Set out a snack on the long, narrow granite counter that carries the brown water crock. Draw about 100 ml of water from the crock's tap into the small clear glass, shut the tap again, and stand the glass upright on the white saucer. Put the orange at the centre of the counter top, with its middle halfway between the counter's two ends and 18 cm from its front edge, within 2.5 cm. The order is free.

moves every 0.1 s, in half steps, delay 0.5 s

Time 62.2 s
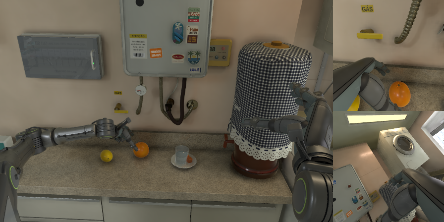C526 R557559386461515591582460542114t518487647i525624648m505625649r485625645l467623622e538640293 L459687546552582523534505406103t518504648i528384649m507383650r488452578l474454571e357664501

L514520502t500495500i500506500m500507500r500500501l500500501
Lt500491500i500509500m500510500
Lt500490500i500510500m500510500
Lt500496500i500504500m500505500
Lt500503500i500504500m500505500
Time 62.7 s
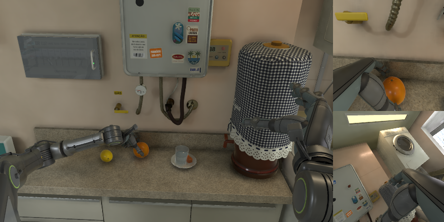C526 R557559386461515591582460542114t518487647i525624648m505625649r485625645l467623622e538640293 L466698550552582523534505406099t518502648i528386649m507385650r488452578l475454570e366679496

Li500504500m500505500
Li500504500m500505500
Li500505500m500505500
L498496498i500505500m500506500
Li501500500m501500500
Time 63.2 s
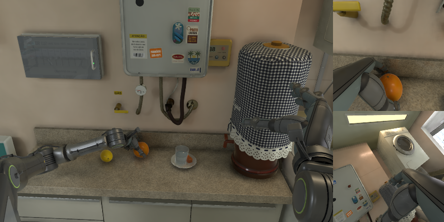C526 R557559386461515591582460542114t518487647i525624648m505625649r485625645l467623622e538640293 L468700550552582523534505406078t518493648i528396649m507397650r488452579l475454571e367681495

Lt500495500i500501500m500501499r500500499l500500499
Lt500489501i500503500m500503499r500500497l500500497
Lt500485500i499506499m500506498r500500496l501500497
Lr500500496l501499497
Lt501486500i499507500m500508499r500500496l501499497
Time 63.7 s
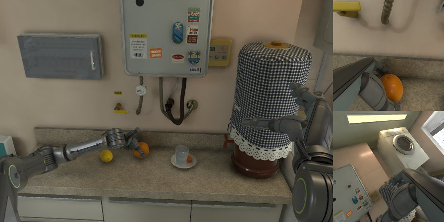C526 R557559386461515591582460542114t518487647i525624648m505625649r485625645l467623622e538640293 L468700550552582523534505406076t518497648i528403649m507404650r488452579l475454571e367680495

Ll501499497
Lt501487500i500508500m500509499r500500497l500499497
Lr500499497l500500497
hold
Li499506499r500499497l500499497
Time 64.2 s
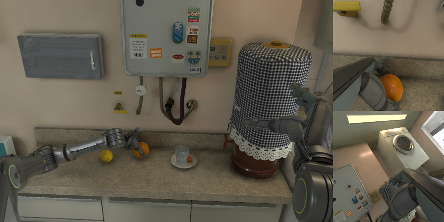C526 R557559386461515591582460542114t518487647i525624648m505625649r485625645l467623622e538640293 L468700550552582523534505406071t517493648i528403649m507404649r488452575l475453567e367681495

hold
hold
L500492498t502486500m500506499r499498499l500499499
hold
hold
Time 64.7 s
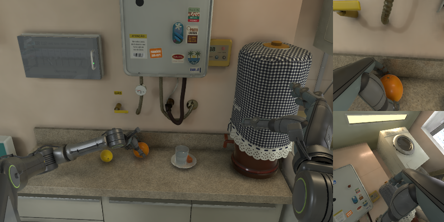C526 R557559386461515591582460542114t518487647i525624648m505625649r485625645l467623622e538640293 L468700550552582523534505406069t517492648i528405649m507406649r489452570l475452563e367681495

Lr500499499
hold
hold
L498480496
L497464492500502498500
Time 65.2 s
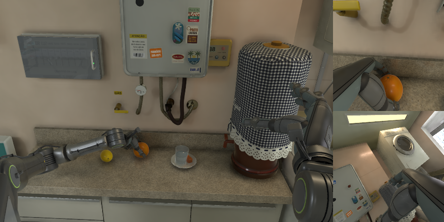C526 R557559386461515591582460542114t518487647i525624648m505625649r485625645l467623622e538640293 L468700550552582523534505406069t517492648i528405649m507406649r488450567l474450560e367681495

L504444481500508498500
L512434466502516500500
L529444442500528500500
L541458423500540500500
L548484414500546500500
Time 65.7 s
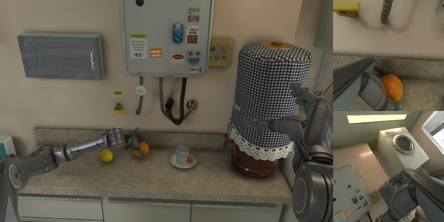C526 R557559386461515591582460542114t518487647i525624648m505625649r485625645l467623622e538640293 L468700550552582523534505406068t517492648i528405649m507406649r488449567l474450560e367679496

L546504416500546500500
L536526433500536500500
L525542455500524498500
L511546475
L503542488t502490500i500504500m500505499
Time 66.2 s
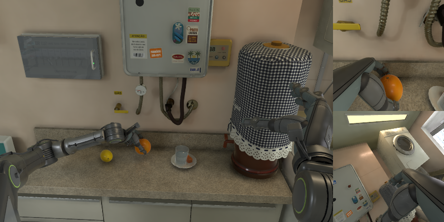C526 R557559386461515591582460542114t518487647i525624648m505625649r485625645l467623622e538640293 L473691541555582515518505402068t517492648i528405649m507406649r488449567l474450560e366674498

L499524494500502500500t501497500i500501500m500502500
L500508496t500501500i500499500m500499500
hold
L498494498i500499500m500499500
Lt501500500i500499500
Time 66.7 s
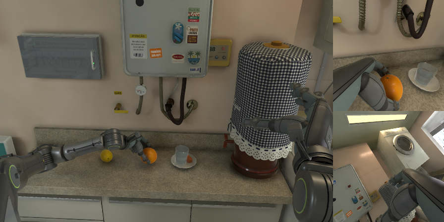C526 R557559386461515591582460542114t518487647i525624648m505625649r485625645l467623622e538640293 L479698530557582503498505400068t517492648i528405649m507406649r488449567l474450560e365682494

Lt500502500i500497500m500498500
Lt501506500i500492500m500492499r500501502l501502502
Lt501510500i500487500m500484499r500504504l500501504
Lt501511500i500486500m500484499r500502507l501502507
Lt500510499i500488500m500488500r500501505
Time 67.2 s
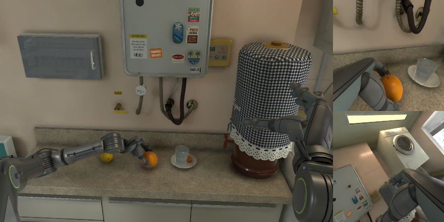C526 R557559386461515591582460542114t518487647i525624648m505625649r485625645l467623622e538640293 L480700530557582503498505400073t517494648i528403649m507403650r488449567l474450560e366683494

L498500496t500507499i500491500m500492500r500500503l500500504
Lt500503499r500500502l500500502
Lr500500502l500500502
Lt500498501r500500502
Lt500498501r500500503l500500502
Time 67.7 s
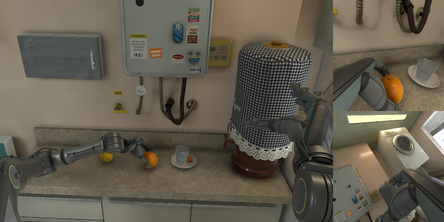C526 R557559386461515591582460542114t518487647i525624648m505625649r485625645l467623622e538640293 L480700530557582503498505400102t518507648i528387649m507386649r488452573l474452566e365683494

Lt500497501
Lr500500502l501501501
hold
hold
L494490499
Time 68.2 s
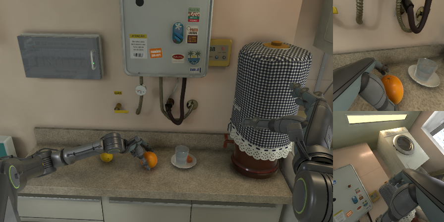C526 R557559386461515591582460542114t518487647i525624648m505625649r485625645l467623622e538640293 L479700530557582503498505400113t518511648i528380649m507380649r488452576l474453569e365683494

L488480497
L473460495
L459440495
L450420484
L450408468
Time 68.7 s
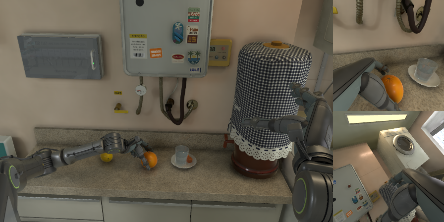C526 R557559386461515591582460542114t518487647i525624648m505625649r485625645l467623622e538640293 L479700530557582503498505400110t518508648i528380649m507380649r488452579l475454571e365683494

L459406444
L475412422
L487426421
L494446434
L497466458
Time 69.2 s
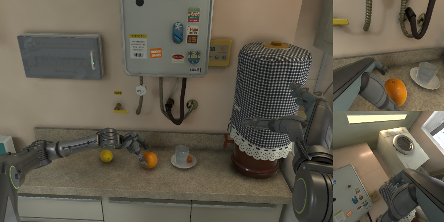C526 R557559386461515591582460542114t518487647i525624648m505625649r485625645l467623622e538640293 L473691529557582503498505400110t518508648i528381649m507380649r488452579l475454571e356667500

L499482476
hold
hold
hold
L498498498
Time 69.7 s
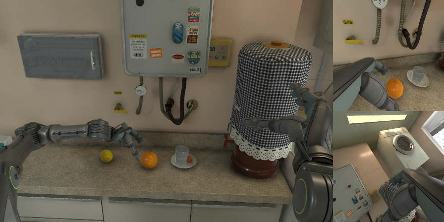C526 R557559385461515591582460542114t518487647i525624648m505625649r485625645l467623622e538640293 L469676516557582504498506400110t518508648i528381649m507380649r488452579l475454571e356654503

hold
hold
hold
hold
hold
